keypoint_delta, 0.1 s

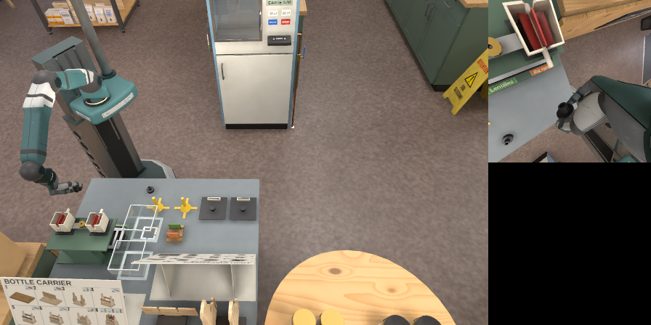R -770 1086 805, 57 68 47, -76 65 -2, 18, tips 15 23 124, 15 69 125, 7 44 63. Base. Camera 2067, -4 76 64, 100 5 0

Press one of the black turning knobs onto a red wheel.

R499500500489509500512490501t501519495i503482495m500500500 B519500468
